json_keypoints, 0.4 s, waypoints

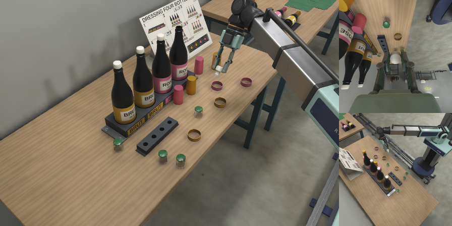R 690 -270 242, 1 52 -86, -100 0 0, 28. Camera 263 581 911, 44 -56 -70, -78 -62 0
{"arm": {"points": [689.0, -331.6, 344.7, 713.7, -269.7, 242.1, 665.7, -269.5, 241.9]}}

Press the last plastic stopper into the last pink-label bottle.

{"arm": {"points": [801.8, -321.1, 427.8, 811.0, -291.3, 310.4, 775.4, -304.5, 310.4]}}
